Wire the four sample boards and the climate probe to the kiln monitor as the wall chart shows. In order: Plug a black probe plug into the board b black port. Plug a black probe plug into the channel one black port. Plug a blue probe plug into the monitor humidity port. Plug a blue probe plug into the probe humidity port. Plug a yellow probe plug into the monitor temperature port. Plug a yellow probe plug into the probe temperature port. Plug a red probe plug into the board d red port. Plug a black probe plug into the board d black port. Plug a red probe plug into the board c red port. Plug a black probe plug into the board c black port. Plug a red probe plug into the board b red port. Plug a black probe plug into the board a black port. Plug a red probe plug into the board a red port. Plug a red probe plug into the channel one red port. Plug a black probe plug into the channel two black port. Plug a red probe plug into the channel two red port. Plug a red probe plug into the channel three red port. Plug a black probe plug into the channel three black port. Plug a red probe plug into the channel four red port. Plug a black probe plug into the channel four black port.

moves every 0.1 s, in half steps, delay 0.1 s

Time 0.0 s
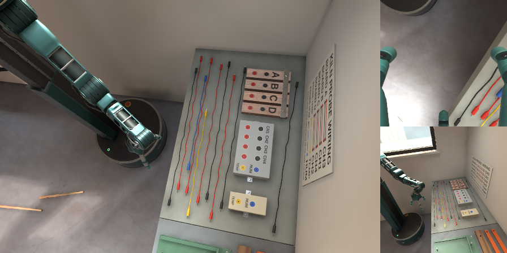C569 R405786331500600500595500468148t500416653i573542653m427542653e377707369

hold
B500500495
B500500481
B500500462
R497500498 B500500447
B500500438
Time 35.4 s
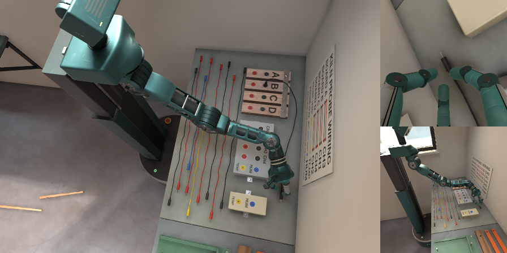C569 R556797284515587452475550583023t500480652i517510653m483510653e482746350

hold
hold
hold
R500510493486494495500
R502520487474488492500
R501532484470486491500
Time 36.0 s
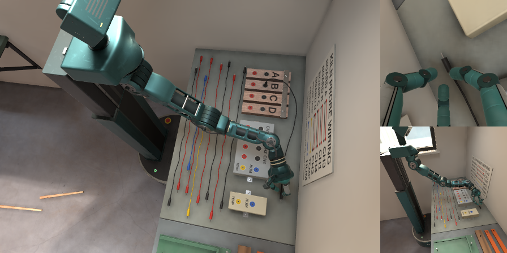C569 R556798283517584449475554581023t500480652i517510653m483510653e481748351

R503538485471486489500
R502538490483490493500
R503532495
R502516497498498499500
hold
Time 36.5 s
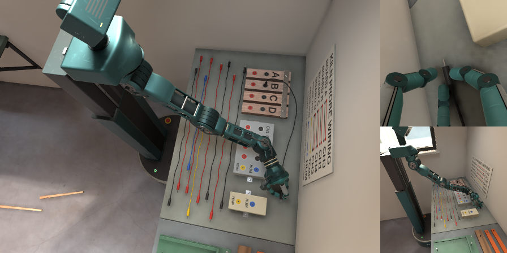C569 R557806279527572436472569566022t500480652i516509652m484509652e481748350

hold
Rm498501500
Rt500510500i491495500m509495500
Rt500511500i483490490m518490490
Rt500509500i485491491m516491491
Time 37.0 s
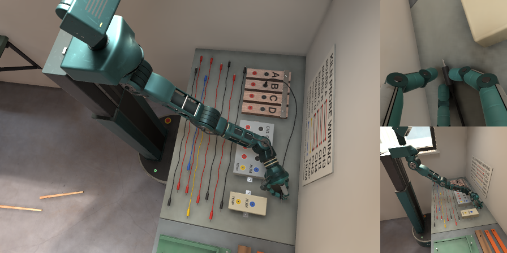C569 R557806279528572436472570566018t500483652i514508652m485509652e482748350

Ri487493491m513494491
Ri488494493m512494493
Rt500502500m512495493
Rt500503499m512495493
hold
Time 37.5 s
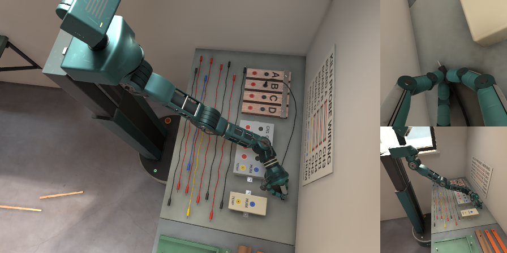C569 R557807279528572436472570566008t500491653i512507651m488507651e481748350

hold
hold
Rt500512494i487493493m512493494
Rt500524484i473485480m526485481
Rt500532475i463479465m536479467
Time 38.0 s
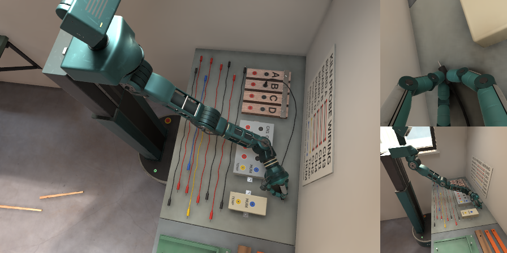C569 R557806279528572436472570566006t500494652i512507651m488507651e481748350

Rt500525481m533481469
R499508502t500524481i464479467
hold
hold
Rt500494503
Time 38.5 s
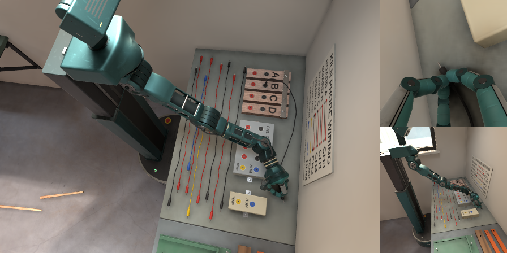C569 R557806279528571436472570566000t500500648i511506651m490506650e482748350

Rt500491505
Rt500489506
Rt500498501
Rt500504498
hold
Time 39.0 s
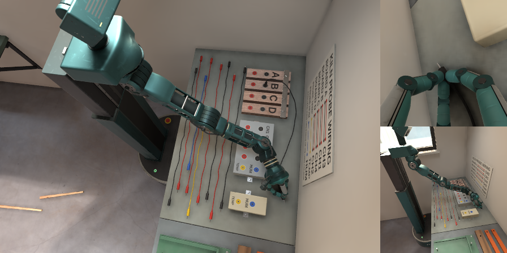C569 R557806279528572436472570566004t500492652i511506651m490506650e482748350

hold
hold
hold
R497504500e503492500
R497496500e503482500
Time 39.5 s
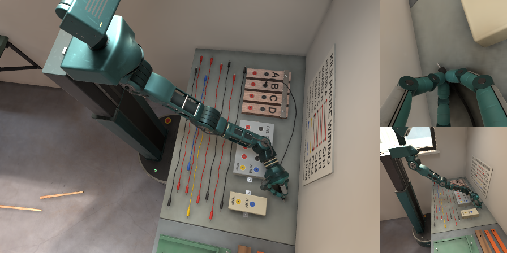C569 R557806279528572436472570566003t500495651i511506651m490506650e482748350

R497482500e503474500
R500464500e500464500
R500450500e496462502
R500442500e489468505
R499448502e490468503
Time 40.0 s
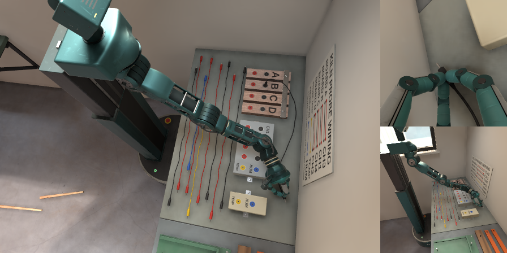C569 R557798279528572436471569566003t500495651i511506651m490506650e481740350

R500454500e497460500
R500456500e499458502
R500456500e500458500
R500458500e500458500
R500458500e500460500
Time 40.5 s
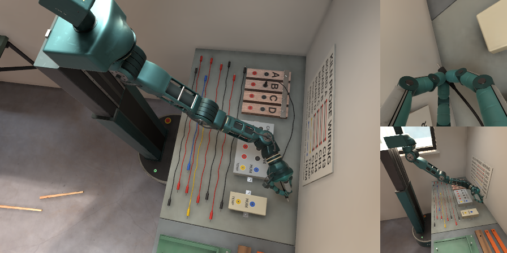C569 R557785279528572436471569566003t500495651i511506651m490506650e480730351

R500458500e500460500
R500462500e503458500
R500462500e500458500
R498460499e500460500
R497460500e500458500
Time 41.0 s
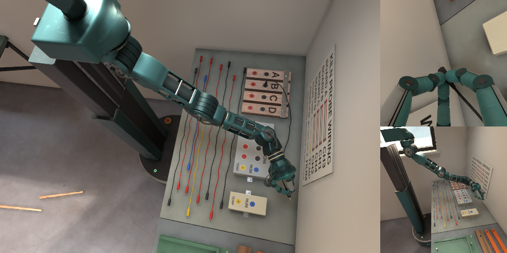C569 R557774279528572436472569566003t500495651i511506651m490506650e480719351

R499464502e507450497
R500472500e513444495
R500484500e511466495
Re503490500
hold
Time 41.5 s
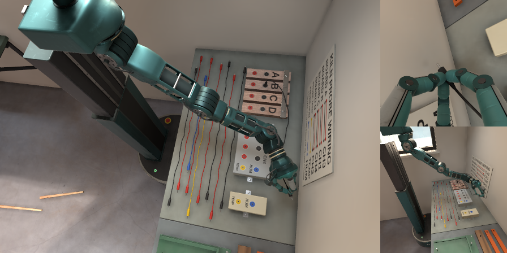C569 R557767279528572436472570566003t500495651i511506651m490506650e482707350

R503498500
hold
hold
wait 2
R496506527510512492500
R493514556521522483500
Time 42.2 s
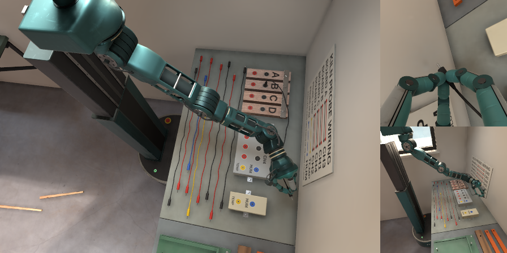C569 R557767279528572436472569566003t500495651i511506651m490506650e482706350

R488518580532528479500t500503498
R485518592542532475500t500506497
R481520597549532476500
R481518594553528481500t500503498
R479516590554524482500t500504497
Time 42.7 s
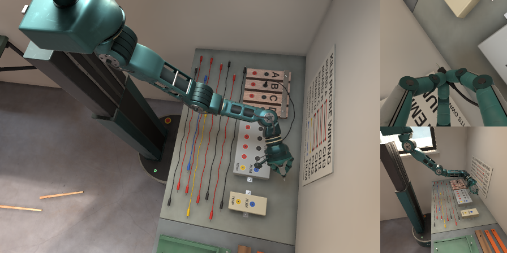C569 R554772301529584454504547588002t500496650i511506651m490506650e476716359

R479514586557522481500t500505496
R478512584559520482500
R476508583559518482500
R471510583559516485500
R470514581559514485500
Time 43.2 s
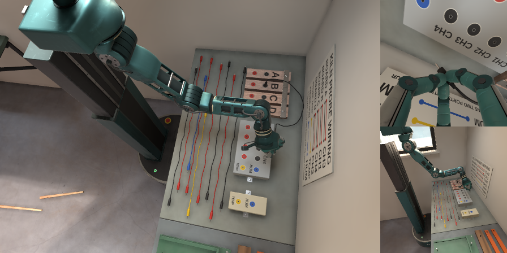C569 R548776326539592495526494596002t500496649i511506651m490506650e466723363

R468518577561514486500
R468524573560516488500
R472530561560520488500
R478536546556524490500
R484532526542522493500
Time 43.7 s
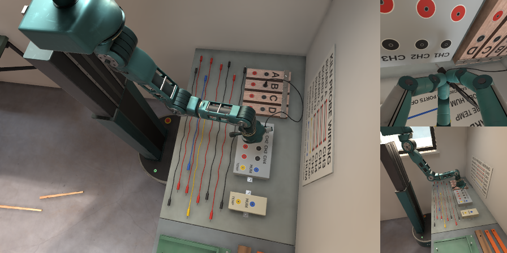C569 R540781348553577536535442574002t500496649i511506651m490506650e454729363

R491522509526516494500
R497512500512508496500
hold
hold
hold
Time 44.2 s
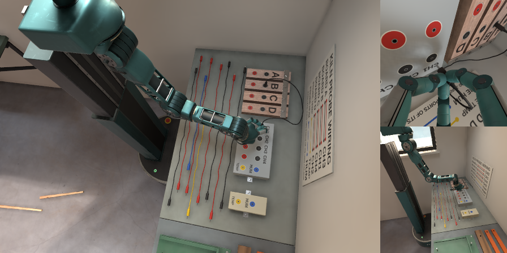C569 R538786352561565545540426554002t500496649i511506651m490506650e450731362

R501506498503500500500
R501514498506500499500
R498516499506500499500
R500514500
R500514500
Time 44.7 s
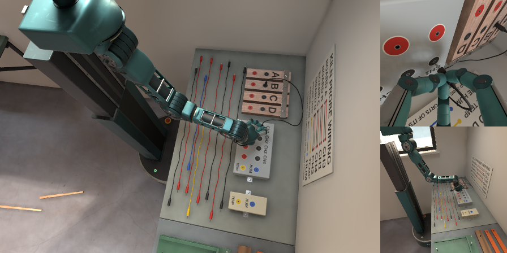C569 R538788351561564547539424552002t500496649i511506651m490506650e450730361

R500516500
hold
R500506500t500502500
hold
Rt500502500
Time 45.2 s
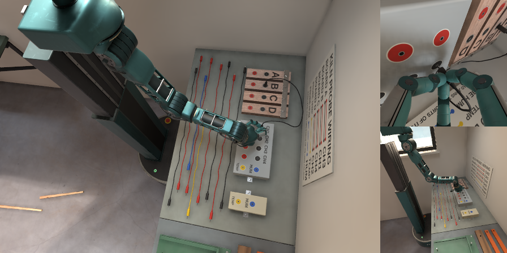C569 R538790351561563547539424552002t500496650i511506651m490506650e451730361

Rt500503499
R502514501t500505498
R502522501t500506497
R502522501
R500524503t500502499
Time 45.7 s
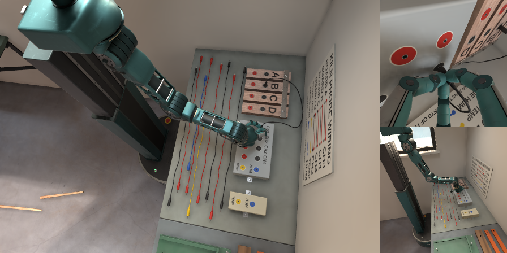C569 R538792351562563547539424552002t500496650i511506651m490506650e451730361

Rt500503498
R502516501t500504498
Rt500505497
Rt500506497
Rt500507496
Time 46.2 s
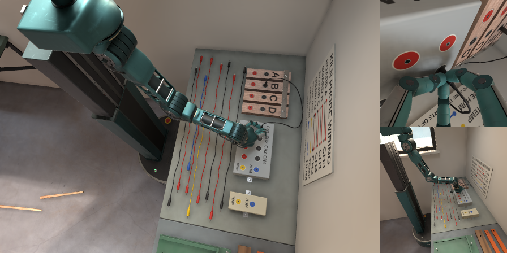C569 R538793351562563547538423552002t500496650i511506651m490506650e451730360

hold
R502514501t500501500i471483477m526485479
R502508501t500501500i489494494m510494494
R500502503t500499500i501500500m499500500
Rt500499500i501501500m499501500
R502502501t500498500i502501500m498501500
R502500501t500497500i502501500m498501500
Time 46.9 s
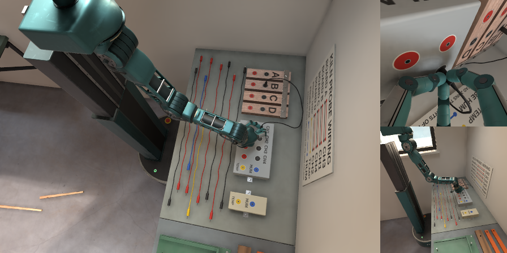C569 R538793351561564547539424552005t500495650i512507651m489506650e451730361

R500498500t500492500i505503500m494503500
R497492498t500489501i507504501m492504502
R490486493t500490502
R482476487i502501501m497501502
R474464482t500497501i499499501m501500501
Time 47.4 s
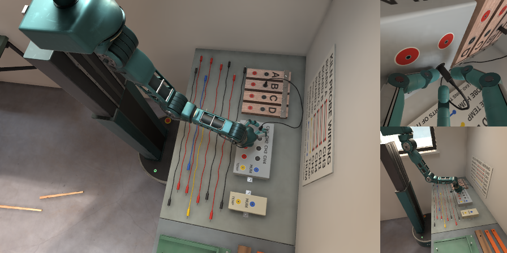C569 R537791350561564547539424552024t500483652i519511652m481511652e450730361

R468454475i498499500m502499500
R464450475497498500500m502499500
R468464480484496509500
R472486488469494517500
R462500488458494525500
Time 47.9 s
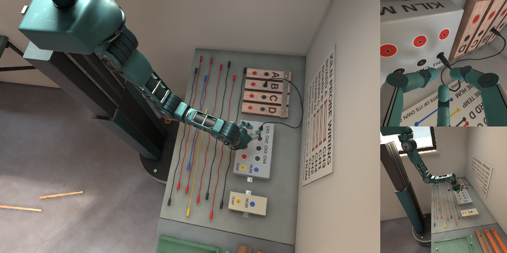C569 R528780344558570542541430559023t500481652i517510652m483510652e444732362

R445510488454494531500
R427518486453496533500
R415524482451498534500
R405528482453500536500
R402528483453500536500
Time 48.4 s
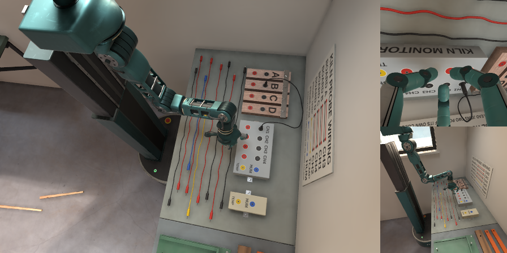C569 R509785339532594507553476581023t500481652i517510652m483510652e439734368

R399528480453498536500
R399528480453494536500
R397528479455492537500
R397526479455492537500
R398526478455490537500
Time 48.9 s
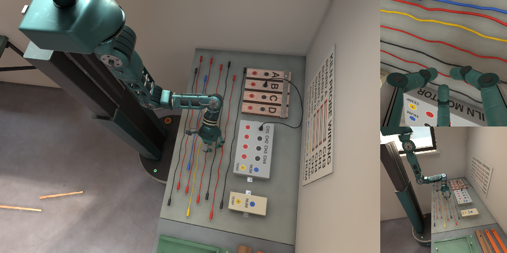C569 R480792332501594466548530582023t500481652i517510652m483510652e424736374

R403526478455486537500
R411526477456482535500
R427524478459478530500
R455518483470480523500
R478514490480484515500
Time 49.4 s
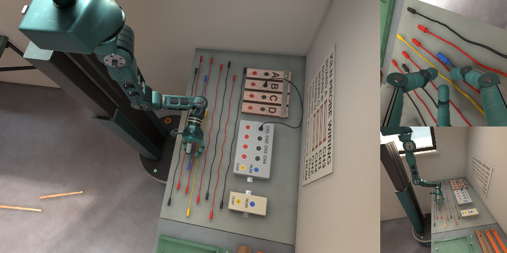C569 R457798325484570430520572567023t500481652i517510652m483510652e414736374

R493508495490490508500
hold
hold
R493504485502498501500
R487508469502494501500
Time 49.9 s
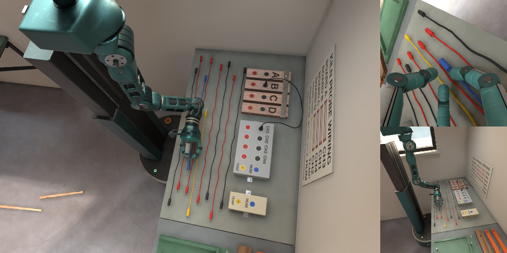C569 R455799324486564425513577563023t500481652i517510652m483510652e414736374

R485518462500494500500
R486524468498494499500
R492522480
R496516492500498500500
R496508499
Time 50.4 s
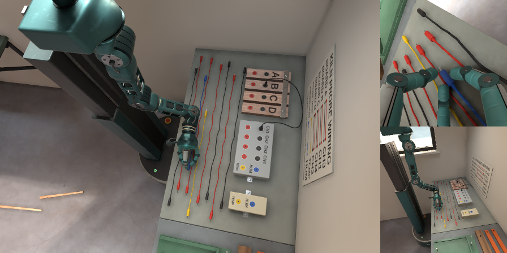C569 R452804316489564424509577564023t500481652i517510652m483510652e412736375

R492502501
hold
hold
hold
hold
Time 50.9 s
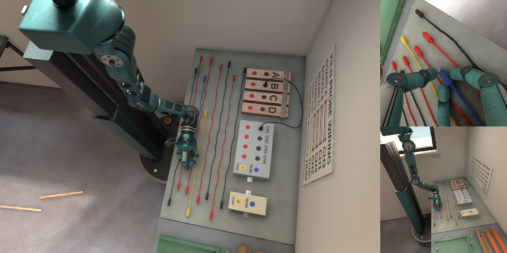C569 R451805316489564424509577564023t500481652i517510652m483510652e412736375

R500508500
R500512500
R500510500
hold
R498506499
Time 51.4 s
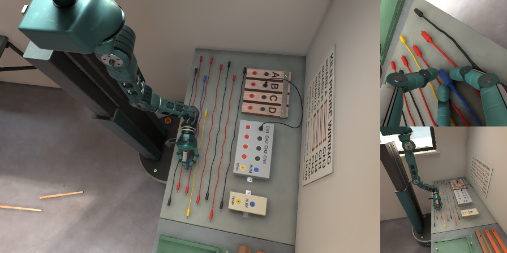C569 R451806316489564424509577563022t500481652i516510652m484509652e413736375

hold
Rt500509500i491495500m509495500
Rt500511500i484491493m516491492
hold
Rm512494493
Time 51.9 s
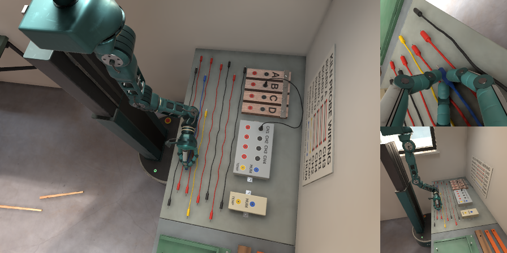C569 R451806316489564424509577564009t500489653i512507652m488507652e413736375

Ri489494494m511494494
Ri490494494m511494494
Rm511494494
Rm511494494
Rm511494494
hold
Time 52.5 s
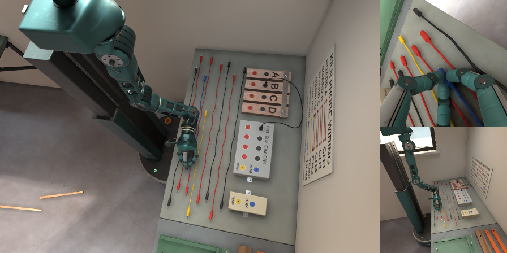C569 R451806316489564424509577564007t500491652i512507651m488507651e413736375

hold
Rt500505500i502501501m498501501
hold
Rt500501499i500500501m500500501
Rt500513492i483490491m517490491
Rt500515490i481489488m520489488
Rt500514492i481489488m520489488
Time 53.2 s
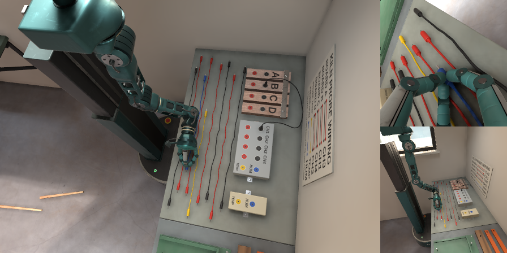C569 R451806316489564424509577563003t500497651i511506652m488507652e413736375

Rt500513492i480489487m520489487
Rt500513492i479488486m521488486
Rt500513492
Rt500514492i478487485m522487485
Rt500514491i478487484m523487484
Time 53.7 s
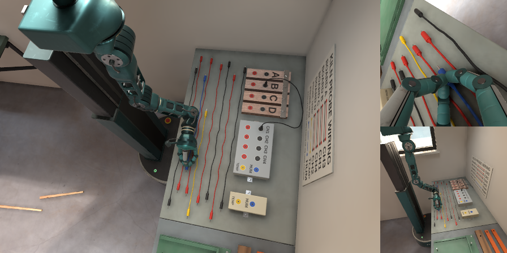C569 R451806316489564424509577563000t500499649i510506651m490506651e413736375

Ri477486483m523487483
Rt500496500
Rt500493499
Rt500492499
Rt500499500
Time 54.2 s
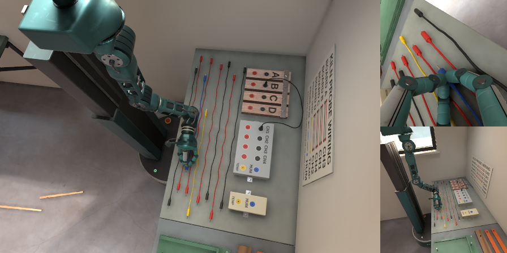C569 R451806316489564424509577563002t500495649i510506651m490506651e413736375

Rt500503501
Rt500504501
hold
hold
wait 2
R500490500
